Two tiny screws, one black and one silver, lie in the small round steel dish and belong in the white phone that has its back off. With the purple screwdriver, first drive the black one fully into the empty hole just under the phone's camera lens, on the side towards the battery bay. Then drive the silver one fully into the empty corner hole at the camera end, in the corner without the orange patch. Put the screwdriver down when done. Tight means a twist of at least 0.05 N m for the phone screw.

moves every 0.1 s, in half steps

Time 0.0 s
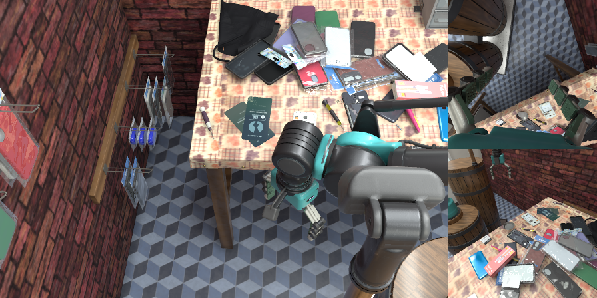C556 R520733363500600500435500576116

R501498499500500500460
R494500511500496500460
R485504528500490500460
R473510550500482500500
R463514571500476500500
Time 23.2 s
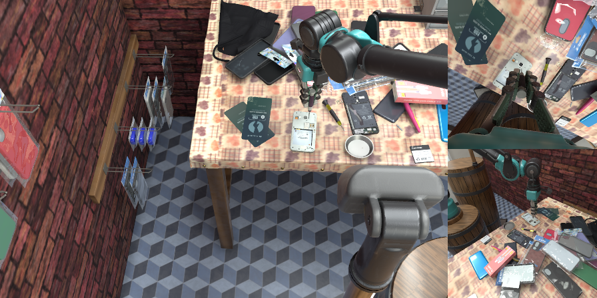C556 R541756460499600503595500531013

R494502497
R494502497
R497502497
R497502497
R499502499
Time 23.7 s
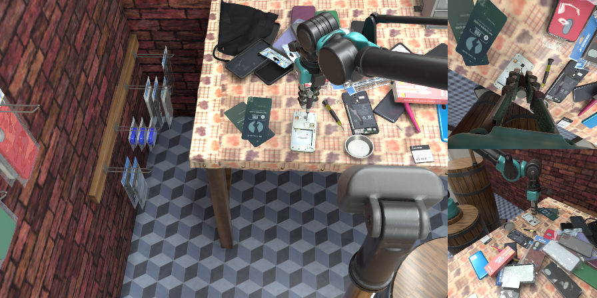C556 R540757460499600503595500531013

hold
R501500499
R501502499
hold
R500500497
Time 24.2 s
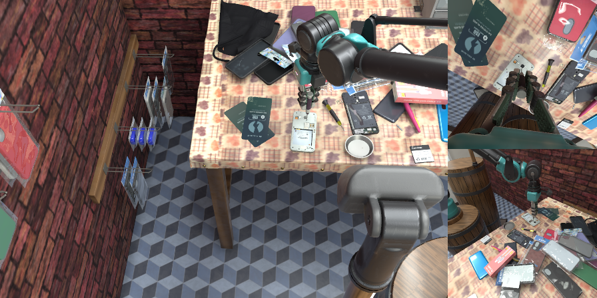C556 R540758460499600503595500531013

R500500497
R500500497
R501500499
hold
hold
R503500497500550500500
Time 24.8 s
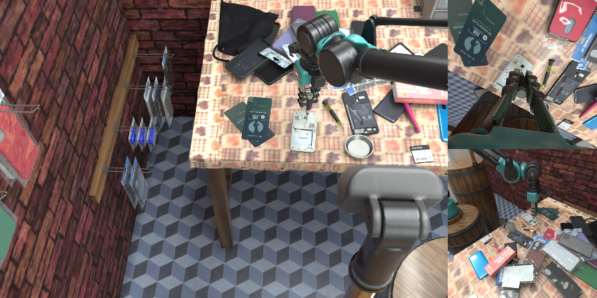C556 R540759460499600503595500531013

R506502497500600500500
R507502496500616500500
R507502496500618500500
R506502494500618500500
R504502493500618500500
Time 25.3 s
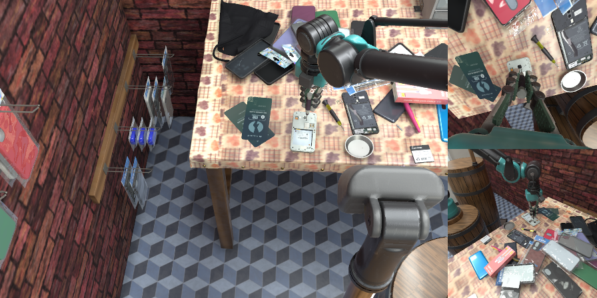C556 R542759459502600503575500434013

R504502493500620500500
R503502492500620500500
R502502490500618500500
R500502492500618500500
R497502491500618500500
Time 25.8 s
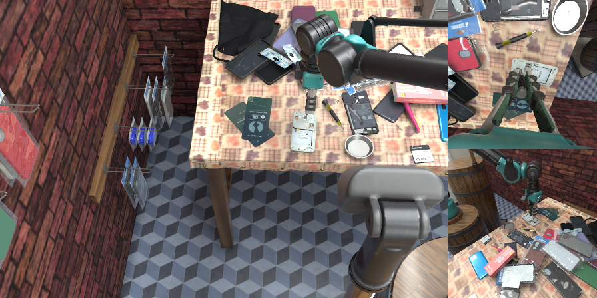C556 R542759457503600499473500404013

R496502493500618500500
R496502493500620500500
R494502494500620500500
R494502497500618500500
R494502497500618500500
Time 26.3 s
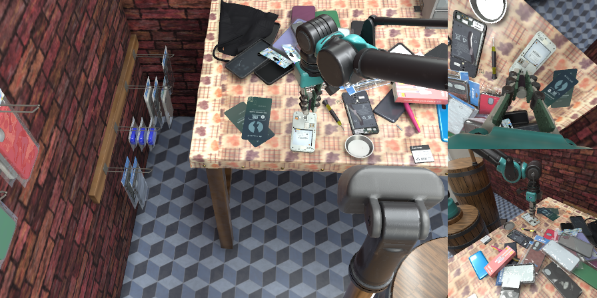C556 R541759456501600497402500482013

R494502500500620500500
R494502500500620500500
R494502503500618500500
R496502504500618500500
R497502506500620500500
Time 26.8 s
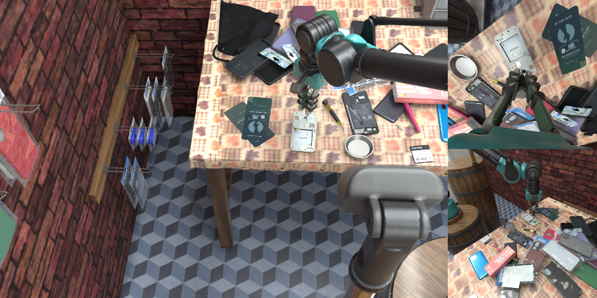C556 R539759457498600498441500581013

R498502504500620500500
R501502504500618500500
R501502504500618500500
R504502504500618500500
R504502504500610500500
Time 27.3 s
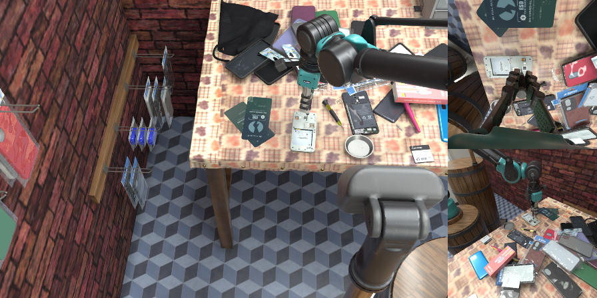C556 R539759459497600501547500588013

R504502502500570500500
R501502499
hold
hold
R500496497500502500500
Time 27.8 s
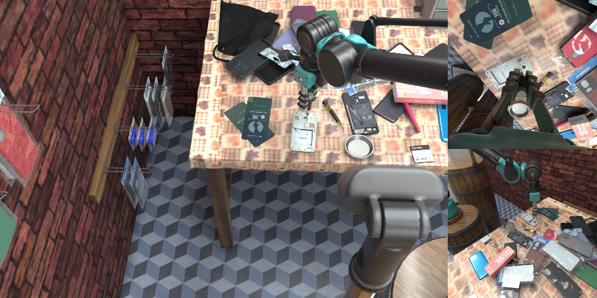C556 R539759459498600502571500570013

R500490497500492500500
R499490496500450500500
R497494494500406500500
R497496491500386500500
R500496492500384500500
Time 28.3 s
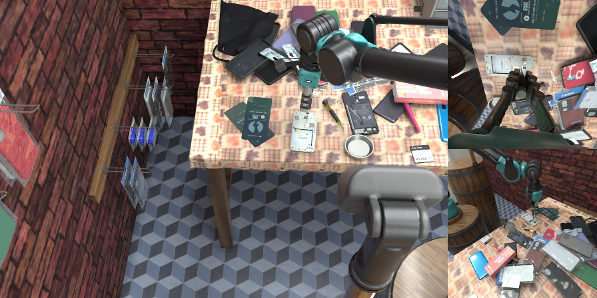C556 R539758458497600500520500598013

R500496492500384500500
R503496492500382500500
R503498492500382500500
R506498492500382500500
R506496494500382500500
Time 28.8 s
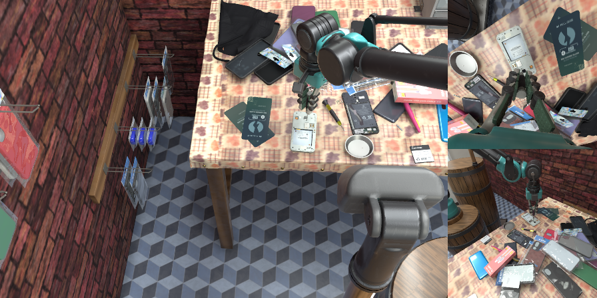C556 R540758456498600497421500561013

R507496496500384500500
R509498497500384500500
R507498499500382500500
R506496500500382500500
R507496502501382499500
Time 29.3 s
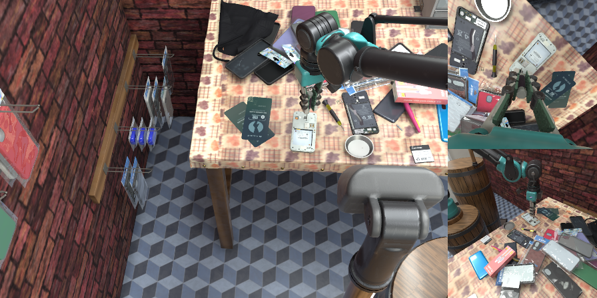C556 R541758456501600497406500466013

R507498502501382501500
R506498503500382500500
R503496506500382500500
R500496506500382500500
R500498506501382501500
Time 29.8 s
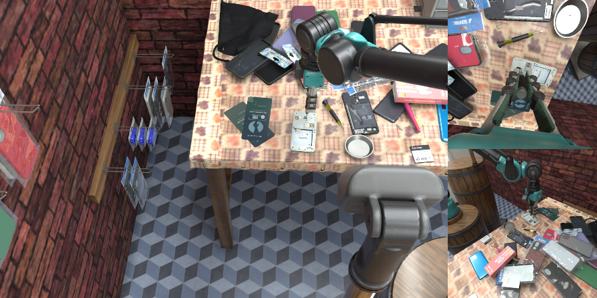C556 R542758458503600500501499400013

R500498506501382501500
R498496504501384499500
R496496504501384499500
R493496501500382500500
R493498501500382500500
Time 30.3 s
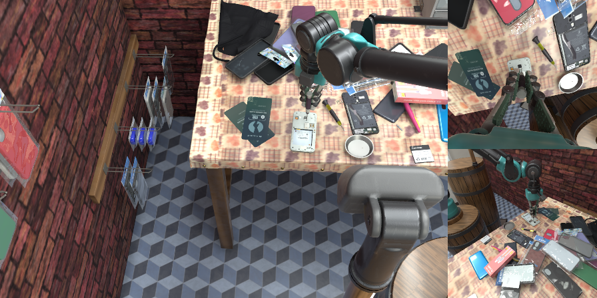C556 R541758460502600503590500457013

R493498498500382500500
R493498498500390500500
R496500498500432500500
R501504499499484501500
R504506499499546501500
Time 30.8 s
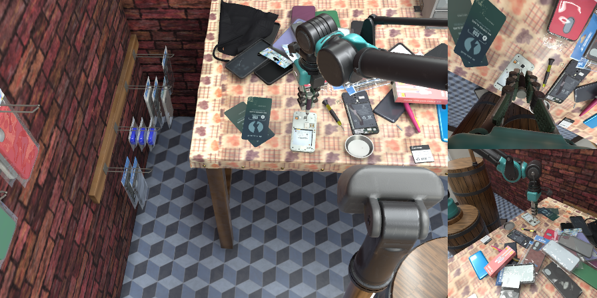C556 R540759460499600503596500529013

R507504499500594500500
R507502496501614499500
R507502496500618500500
R506502494500620500500
R504502493500620500500
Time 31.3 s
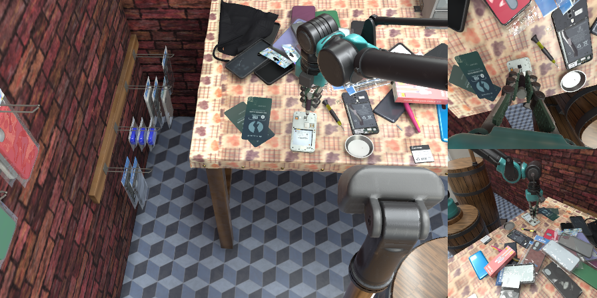C556 R542759459502600502575500434013

R503502492501620499500
R503502492500620500500
R502502490501620501500
R500502492500618500500
R497502491500618500500
